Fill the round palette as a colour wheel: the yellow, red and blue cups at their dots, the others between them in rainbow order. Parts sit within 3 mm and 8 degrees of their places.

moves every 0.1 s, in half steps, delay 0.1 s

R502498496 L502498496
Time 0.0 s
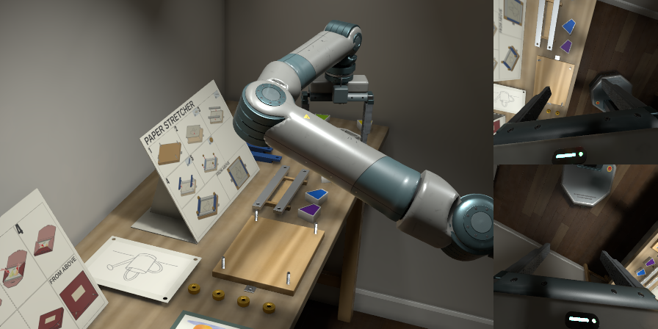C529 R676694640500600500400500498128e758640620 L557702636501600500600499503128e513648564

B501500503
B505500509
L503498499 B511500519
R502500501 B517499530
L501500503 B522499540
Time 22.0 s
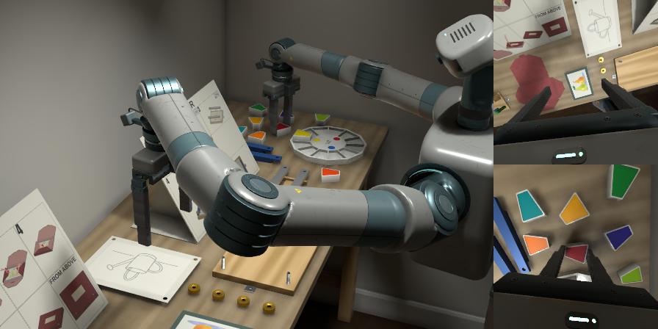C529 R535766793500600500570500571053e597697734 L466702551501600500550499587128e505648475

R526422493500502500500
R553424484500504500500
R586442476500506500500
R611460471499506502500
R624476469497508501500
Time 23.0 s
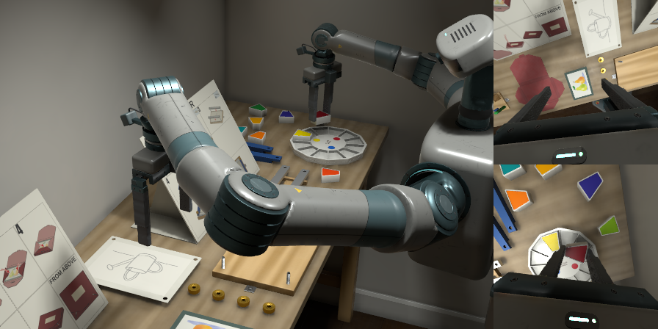C529 R568751785500600501575499566053e641696746 L466702551501600500550499587128e505648475

R614514470498506499500
R596520475498506499500
R563518482
hold
hold
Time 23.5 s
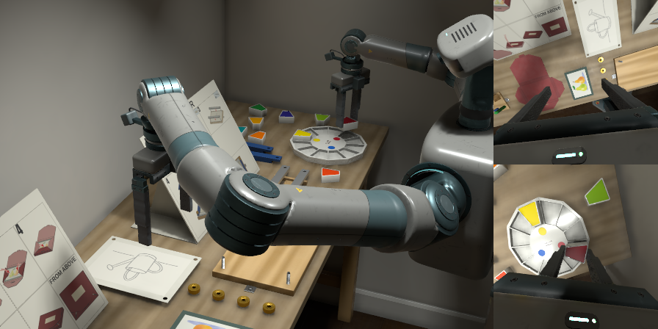C529 R588754780500600500578500563053e664695744 L467702551501600500550500587128e505648475

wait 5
R500496500
hold
hold
R500498500
hold
hold
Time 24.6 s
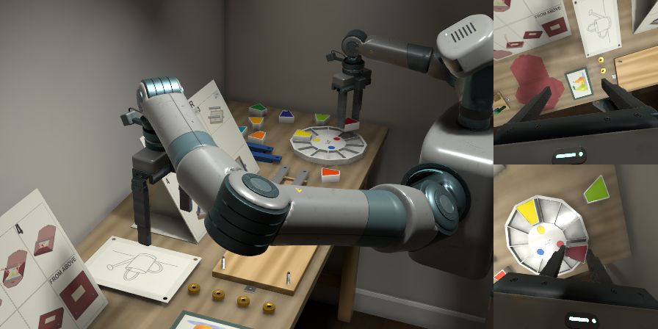C529 R588754781500600500578500563053e665695744 L466702551501600500550500587128e504648475

hold
R501516498
R501534498
R501544498
R501540498
R501526498
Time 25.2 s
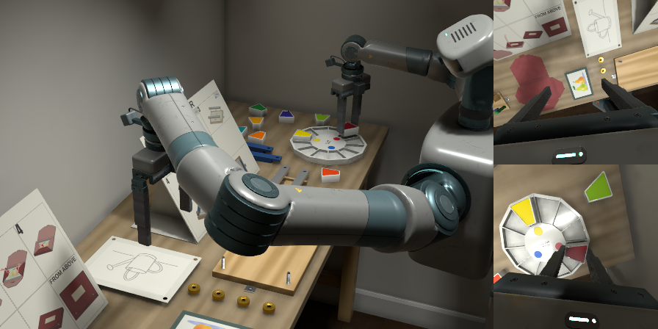C529 R588760781500600500578500563053e665696744 L466702551501600500550500587128e504648475

R501516498500500500515
hold
hold
hold
hold
hold
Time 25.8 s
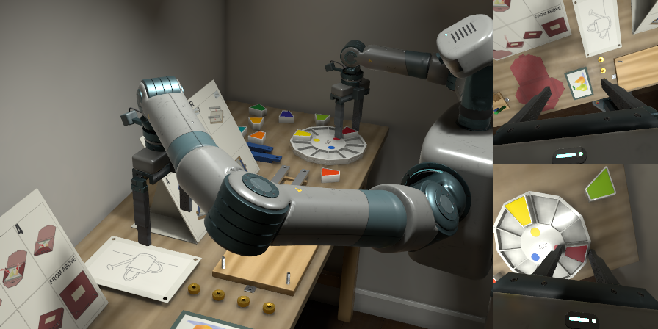C529 R588763781500600500578500563068e665697744 L466702551501600500550500587128e504648475

R501474498
R499454493500500500497
R492442471
R484448443
R471460407
R461474382
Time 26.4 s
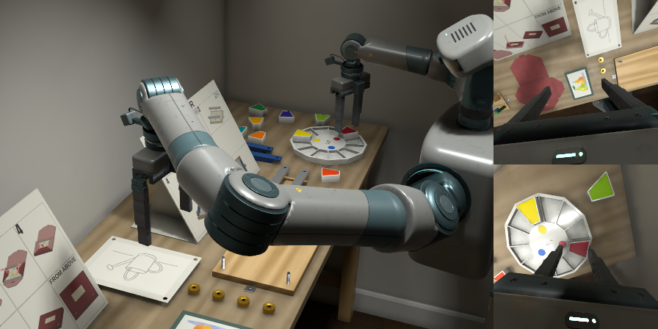C529 R587756777500600500578500563065e665695744 L466702551501600500550500587128e504648475

R457484364
R455492358e480504503
R454496356
R454498356
R453500355
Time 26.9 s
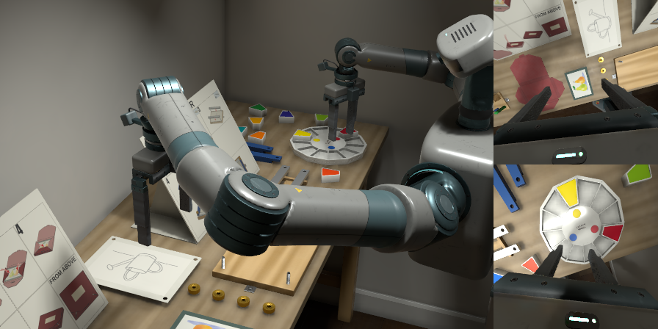C529 R578752752500600501578499563065e662696744 L466702551501600500550500587128e504647476

R453500355
R454498356
R454498356
R454498356e406522499
R454500356e394518496
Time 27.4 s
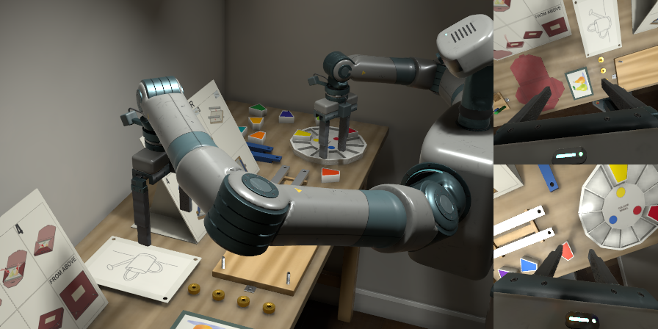C529 R569753724500600501578499563065e649700745 L466702551501600500550500587128e504648476

R454504356e386524489
R457510359e380518484
R460526375e395510485
R469540397
R481536432
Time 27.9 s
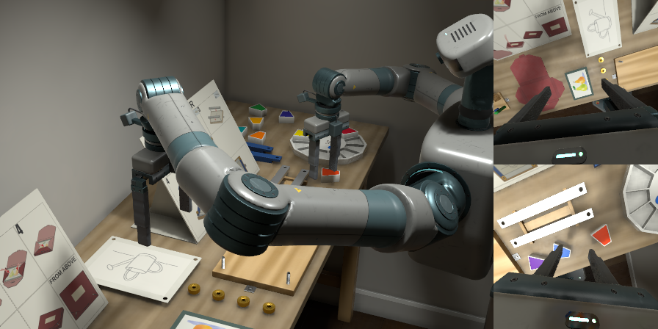C529 R559754695500600501578499563065e627703743 L466702551501600500550500587128e504647475

R491522464499500502500
hold
hold
hold
hold
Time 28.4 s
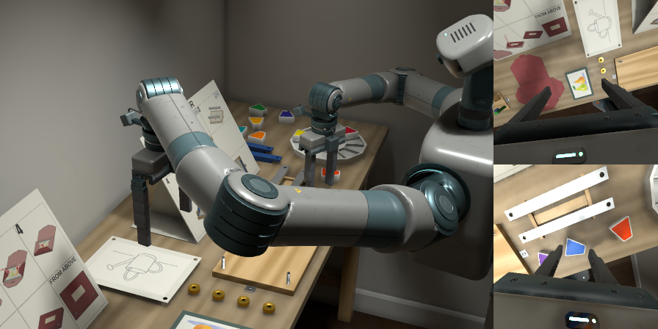C529 R557759687500600500578500563065e620705741 L466702551501600500550499587128e505648475

hold
hold
R502500501
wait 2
R502516501
R499530502
R500538500
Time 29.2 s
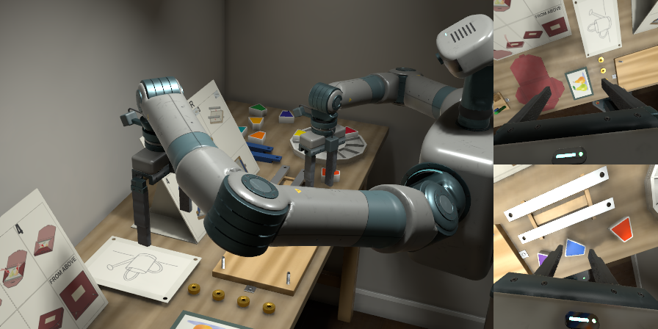C529 R557760687500600500578500563065e620705741 L466702551501600500550499587128e505648475

R500534500
hold
R503510499
hold
R503500499500500500484
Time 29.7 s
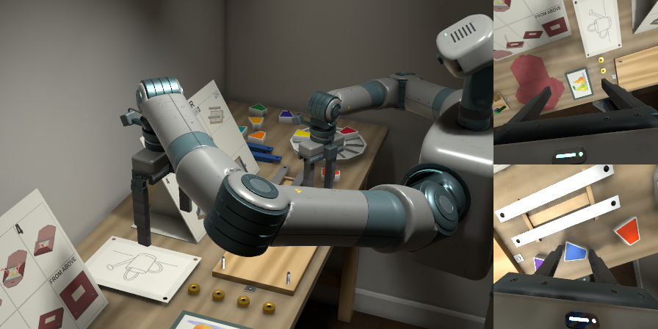C529 R556766687500600500578500563065e621709741 L466702551501600500550499587128e505648475

hold
hold
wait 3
R502470501
R504442504500498500500
R511424528500486500500
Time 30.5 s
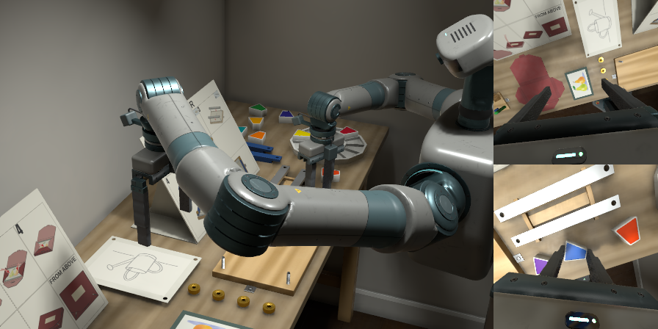C529 R556765687500600500578500563053e621708741 L466702551501600500550499587128e505648475

R519424555500472500500
R532442592500454500500
R538458620500442500500
R545478637500434500500
R546488644500430500500e613474512
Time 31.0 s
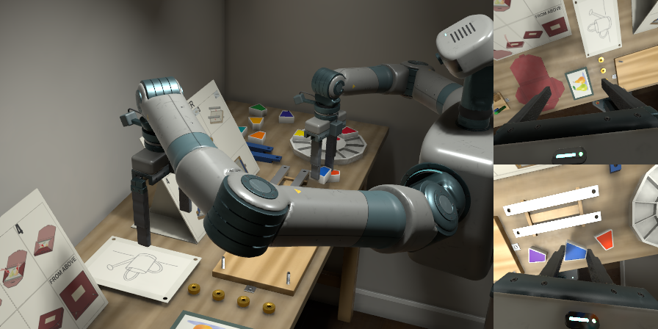C529 R560752699500600500563500578053e630700744 L466702550501600500550499587128e505648475

R546496644500428500500e602474507
R546498644502428501500
R547500642502428501500
R546504640502430501500
R541512626502436501500
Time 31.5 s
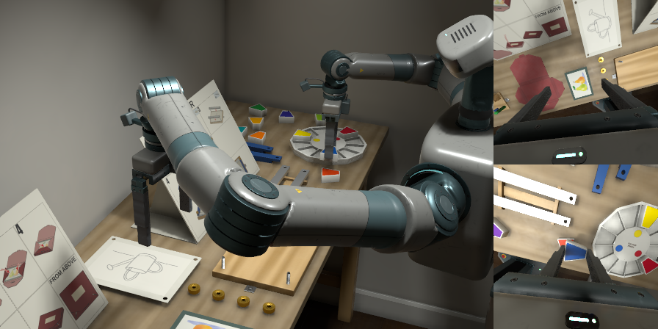C529 R569751728500600499519501598053e651695746 L466702551501600500550499587128e505648475

R534520605502446501500
R524518568502464501500
hold
hold
hold
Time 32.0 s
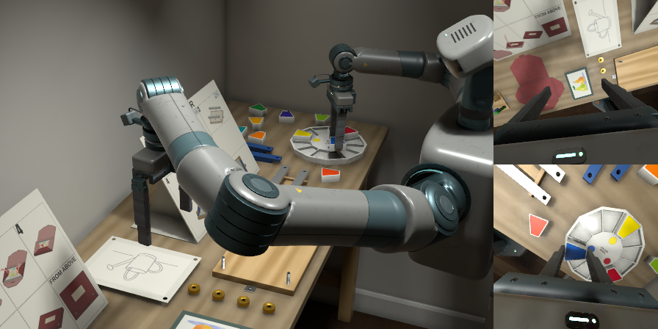C529 R575755747500600499486501599053e660695745 L466702551501600500550499587128e505648475

hold
hold
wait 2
R499496497
R500496496
hold
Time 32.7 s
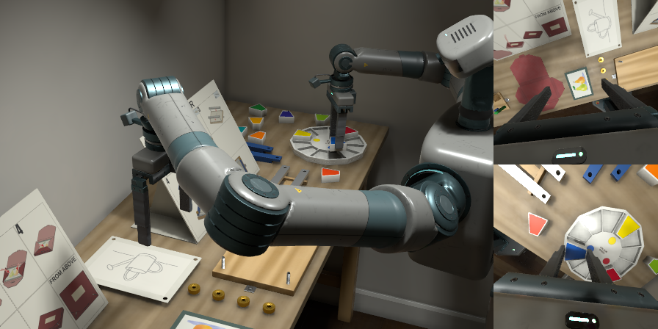C529 R575755747500600500485500599053e660695745 L466702551501600500550500587128e505648476

hold
hold
hold
R501516498
R503534499
R503544499
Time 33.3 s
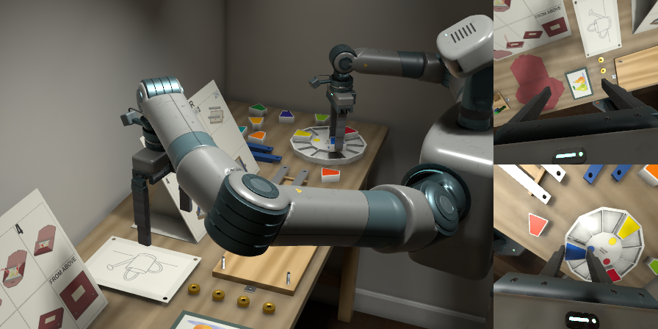C529 R575756747500600500485500599053e660695745 L466702551501600500550499587128e505648475

R502540501
R500528500
R501518498500500500515
hold
hold
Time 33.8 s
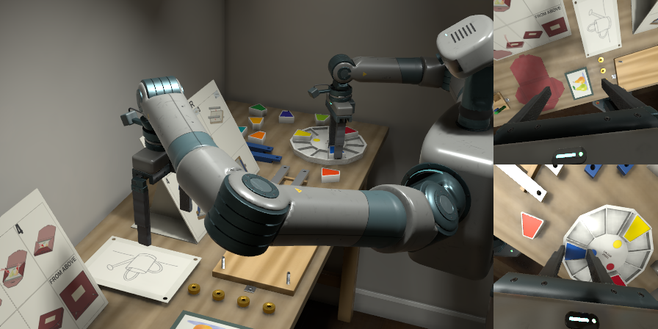C529 R575763747500600500485500599067e660697745 L466702551501600500550500587128e505648475

hold
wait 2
R503476499
R500454496502502501497
R493442474502508501500
R485448445500518500500
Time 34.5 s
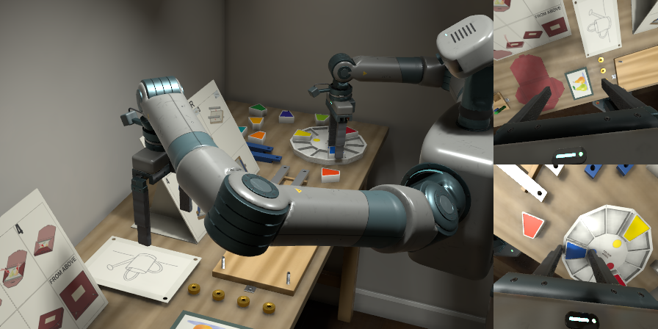C529 R575760747500600500485500599065e660697745 L466702551501600500550500587128e505648475

R472462409500528500500e457494505
R467476384500536500500
R461486366500542500500
R461492359498544499500
R460496358498544499500
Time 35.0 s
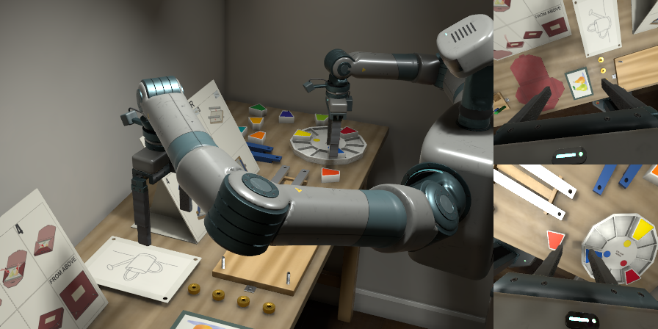C529 R569753730500600501504499600065e653696745 L466702551501600500550500587128e504647476

R460498358498544499500
R459498360500544500500
R460498358499544502500e384516486
R459498360499546502500
R460500358497546501500
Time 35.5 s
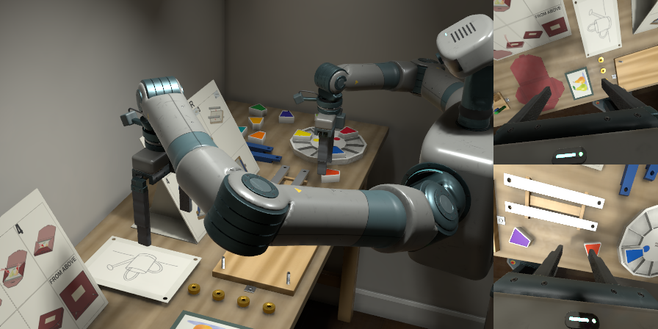C529 R561753702500600501534499594065e633700745 L466702551501600500550500587128e504647475

R460504358498546499500e366502468
R461512361498544499500e367496462
R465528379500538500500e380502457
R472540401499532502500
R483536436499520502500
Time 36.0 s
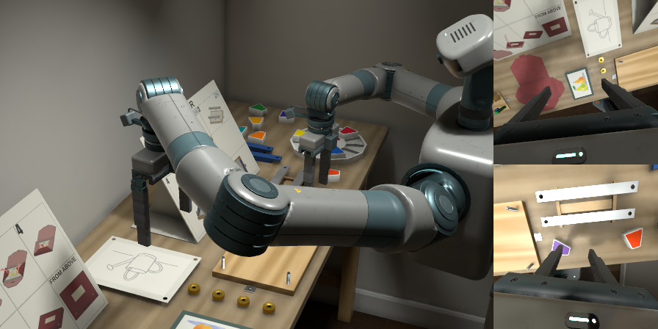C529 R552754675500600501561499580065e607701738 L466702551501600500550500587128e504647475

R493522465497512501500
hold
hold
hold
R502498501
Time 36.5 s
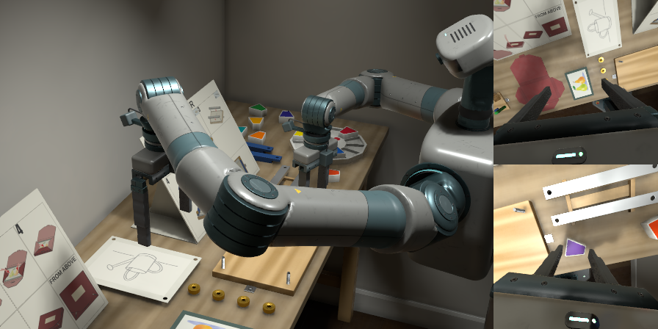C529 R550759666500600500568500573065e599704734 L466702551501600500550499587128e505648475

hold
hold
R503498504
R504498504
hold
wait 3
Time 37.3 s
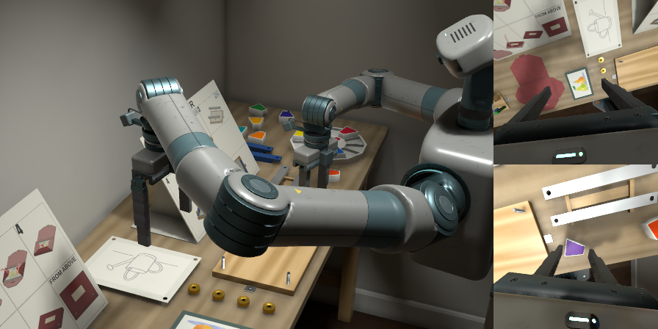C529 R550759667500600500568500573065e600704735 L466702550501600500550499587128e505648475

R500516500
R501530498
R501538498
R501532498
R502522501
hold
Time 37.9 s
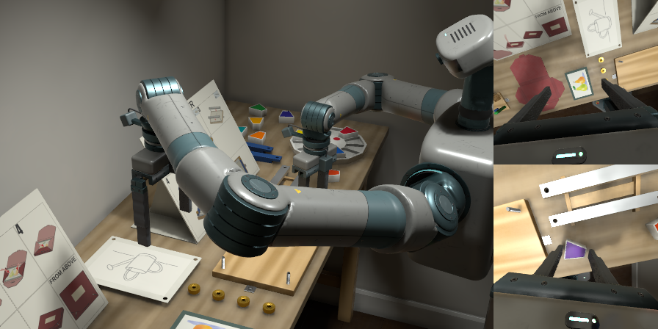C529 R550765667500600500568500573065e600708734 L466702551501600500550499587128e505648475

hold
R503500499500500500484
hold
hold
hold
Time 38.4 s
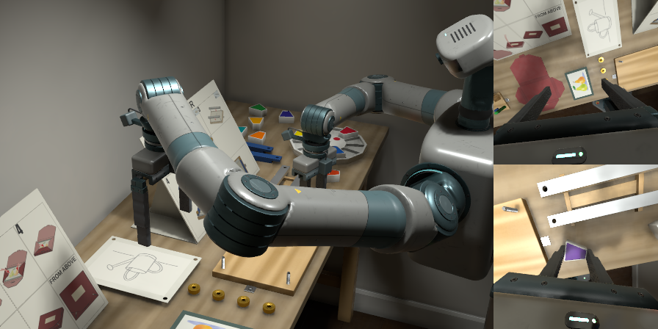C529 R550766667500600500568500573052e601708734 L466702551501600500550499587128e505648475

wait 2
R502498501
R502494501
R502470501
R504442504500498500500
R513426527500484500500
R526426556500468500500
R543442591500446500500
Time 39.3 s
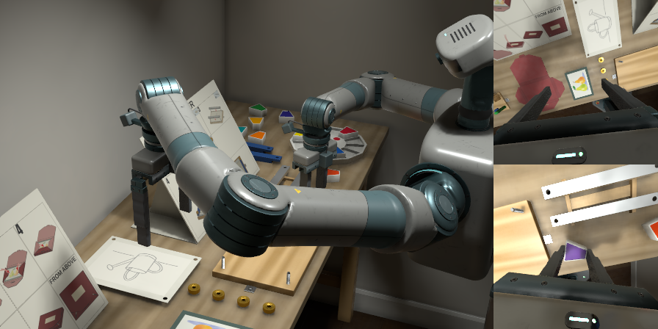C529 R550759667500600500566500575053e600704735 L466702550501600500550499587128e505648475

R555460617500430500500
R564478635500420500500e646472545
R565490641500416500500e654474538
R565496641502416501500
R565498641502414501500
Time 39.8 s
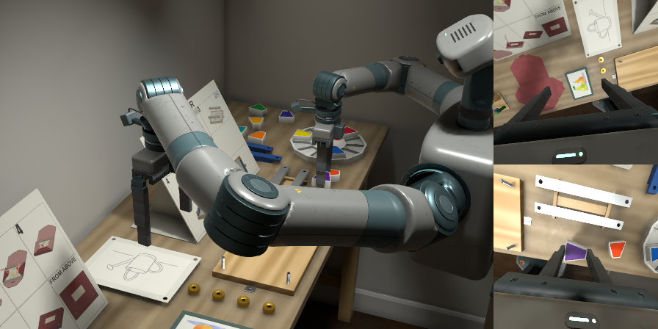C529 R560751690500600500527500596053e624697744 L466702551501600500550499587128e505647475

R564498643502414501500
R564498643500414500500
R564498643500414500500
R565498641502414501500
R565498641502414501500
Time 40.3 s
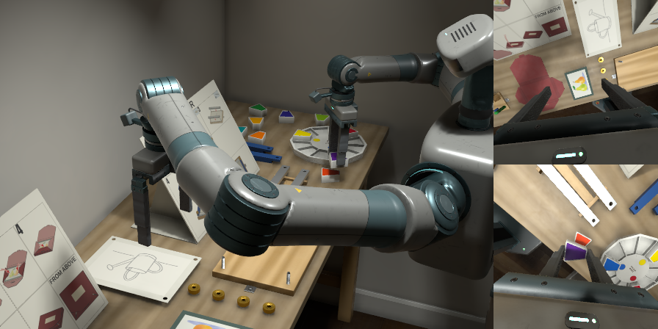C529 R572751718500600499469501595053e653693746 L466702551501600500550499587128e505647475

R565498641503414499500
R565500641503414499500
R564504638503416499500
R557512623502424501500
R547518602502436501500
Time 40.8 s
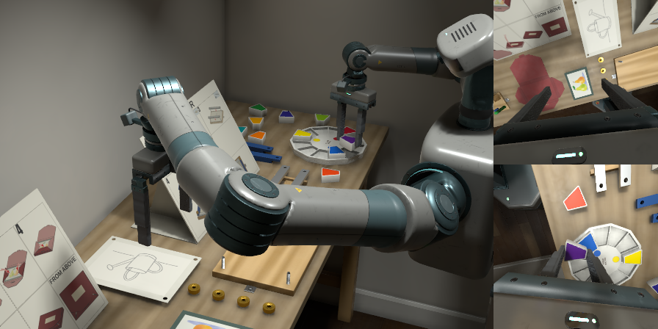C529 R585752746500600499421500562053e670691743 L466702551501600500550499587128e504647475

R532516565502458501500
R517510533
hold
hold
hold
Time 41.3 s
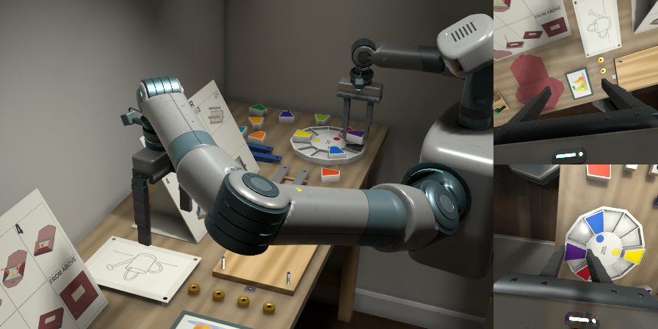C529 R591755760500600500407500537053e675690742 L466702551501600500550500587128e504647475

hold
hold
hold
R500496496
R498496495
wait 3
R503516499
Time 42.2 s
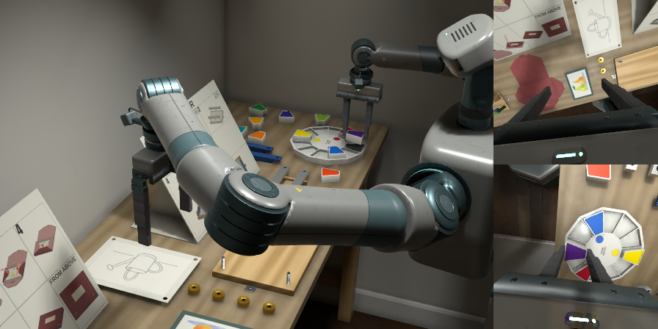C529 R591755760500600500407500537053e675690742 L466702551501600500550500587128e504647475

R502534501
R502544501
R500540500
R501528498
R501518498500500500515
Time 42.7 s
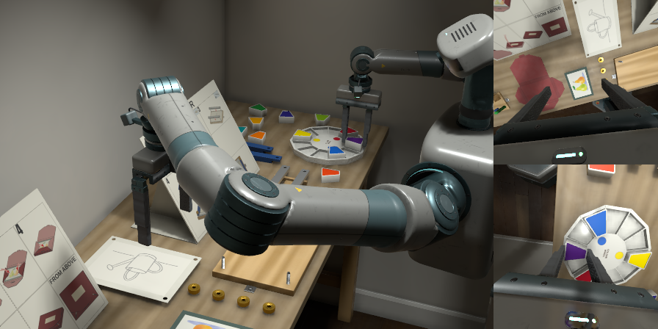C529 R591761760500600500407500537053e674692742 L466702551501600500550500587128e504647475

hold
hold
hold
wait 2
R501474498
R501452494500498500497e496484503
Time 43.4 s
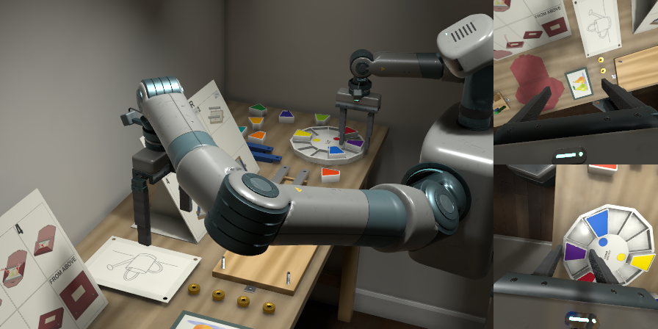C529 R591763760500600500407500537068e674692742 L466702551501600500550500587128e504647475

R489442474500496500500
R477448448500490500500
R457462417500486500500
R446474394500480500500
R435486380500478500500
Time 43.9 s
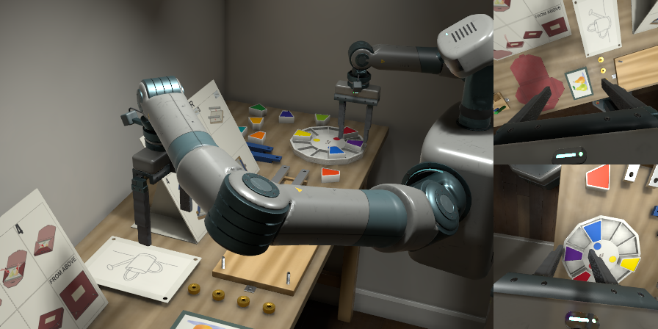C529 R588754754500600500406500533065e672690743 L466702551501600500550500587128e504647475

R434494374500476500500
R433502372500478500500
R436510374500478500500e407514511
R444528389498480499500e413520508
R453540407498482499500
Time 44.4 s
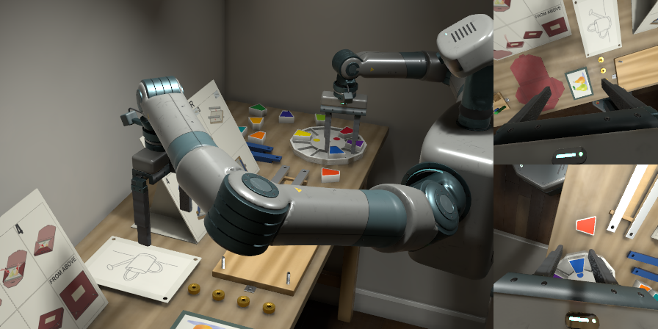C529 R574753729500600501402500518065e658693745 L466702551501600500550500587128e504647476

R470536440
hold
R496506489499498502500
R502500496
hold
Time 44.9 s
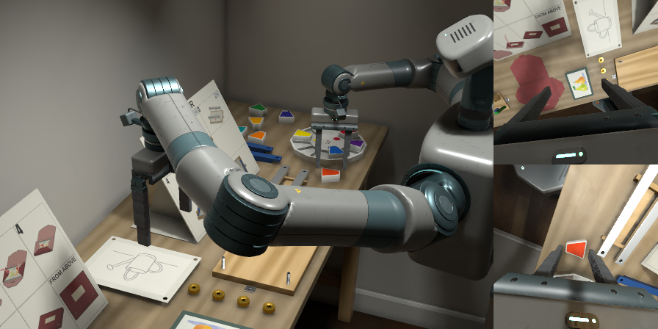C529 R568759717500600500400500510065e648696746 L466702551501600500550499587128e504648475

hold
R502516501
R502532501
R502540501
R503534499
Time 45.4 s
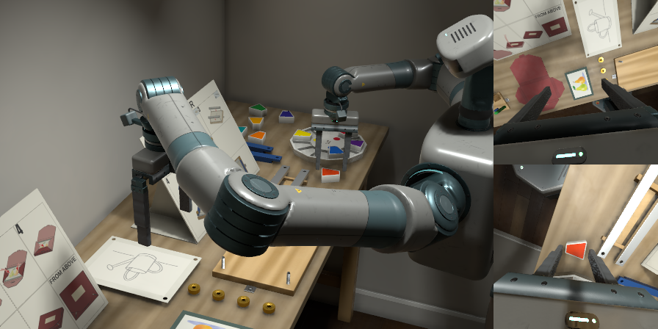C529 R568761717500600500400500510065e648697746 L466702551501600500550499587128e505648475

hold
R503508499
hold
R502500501500500500484
hold
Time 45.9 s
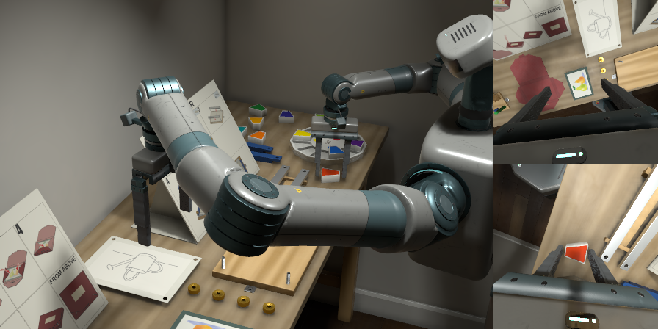C529 R568766717500600500400500510062e649699745 L466702551501600500550499587128e504648475

hold
hold
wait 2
R501470498
R503442504500504500500
R505422525500520500500
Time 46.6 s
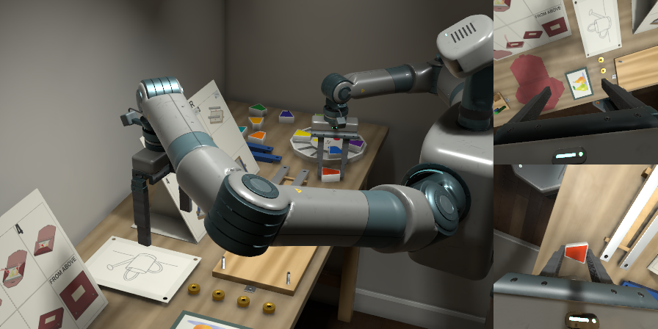C529 R568763718500600500401500510053e649698745 L466702551501600500550500587128e504648476

R511424553500542500500
R516442589500568500500
R521460614500588500500
R523478631502600501500
R524488638502604501500
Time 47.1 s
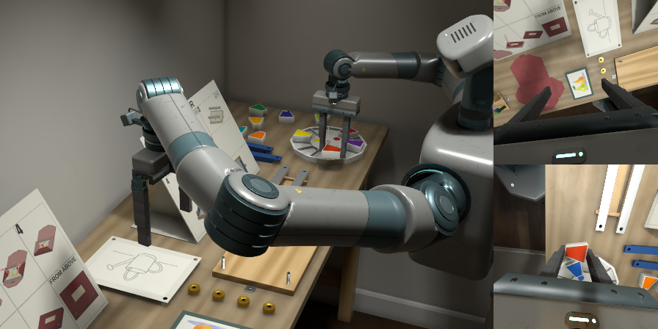C529 R570752732500600499411500546053e653694746 L466702551501600500550499587128e505648475

R526494639502606501500e523488498
R525496641502606501500
R523498640502608501500
R523498640502606501500
R523500640503606499500
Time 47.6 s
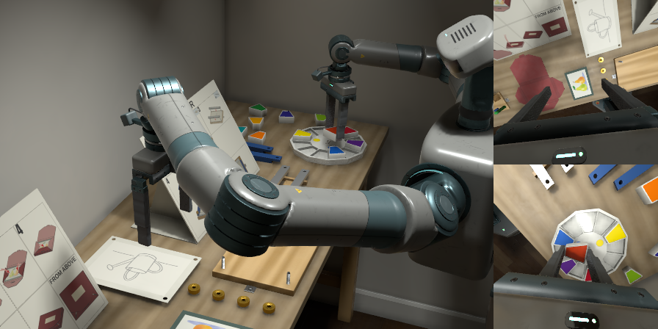C529 R575751759500600499466501594053e659692745 L466702551501600500550499587128e505648475

R522504637503604499500
R521512623503594499500
R516520600503578499500
R512518564503550499500
R508510533504526500500
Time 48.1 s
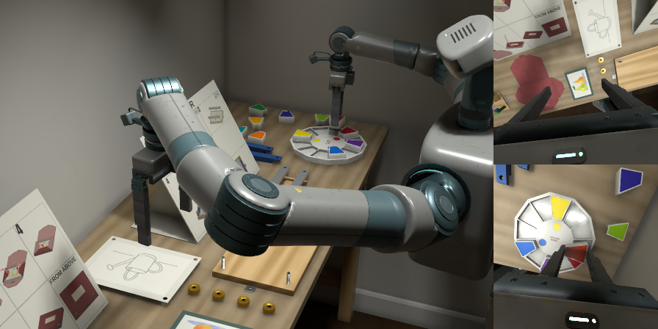C529 R579753784500600499530501595053e655693746 L466702551501600500550500587128e505648475

hold
R500498500502502501500
R501498498
hold
hold
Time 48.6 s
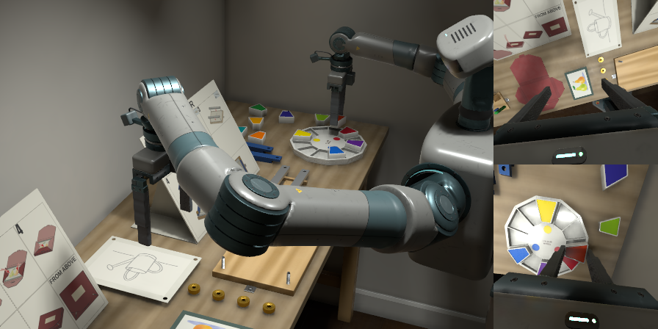C529 R579754787500600500537500593053e654693746 L466702551501600500550500587128e505648475

R499516497
R500534496
R500544496500498500500
R499540497
R501528498
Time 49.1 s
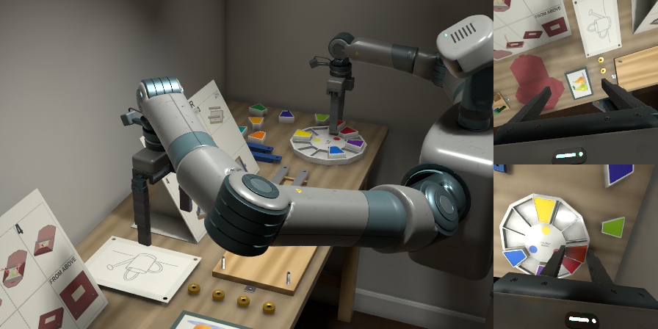C529 R579760787500600500536500593053e654694746 L466702551501600500550500587128e505648475

R501518498500500500515
hold
hold
hold
hold
hold
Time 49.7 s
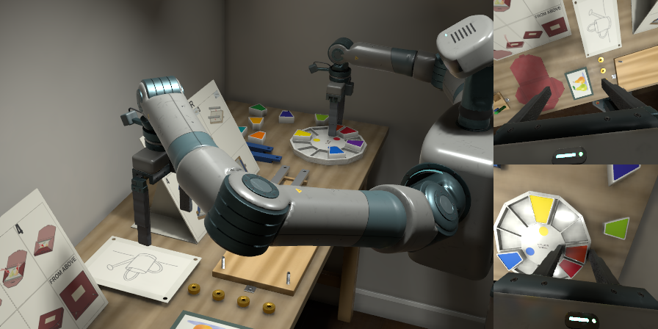C529 R579763787500600500536500593068e654696745 L466702551501600500550500587128e505648475

R501474498
R496454498502500501497
R473442495502502501500
R445448490500504500500
R404462485500506500500e404488503
R377472482500508500500
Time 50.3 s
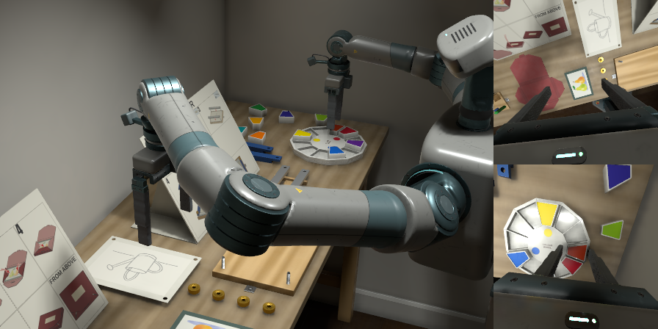C529 R576756786500600500537500593065e651694746 L467702551501600500550500587128e505648475

R361484479500508500500
R354490478500508500500
R354494478500508500500
R354498478502508501500
R354502478502510501500
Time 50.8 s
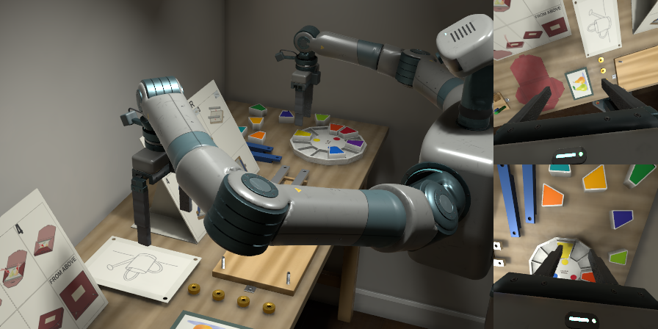C529 R549753783500600499542501591065e625693744 L466702551501600500550500587128e504647475

R356510479502510501500
R370526481503508499500
R394540484503506499500
R434536489
R469522495
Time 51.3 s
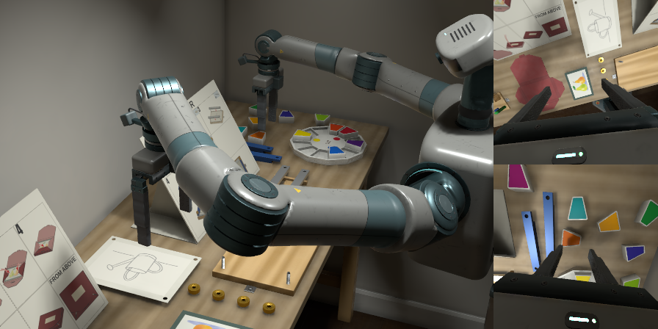C529 R521756779501600499547501588065e593692732 L466702551501600500550500587128e505647475

hold
hold
hold
hold
hold
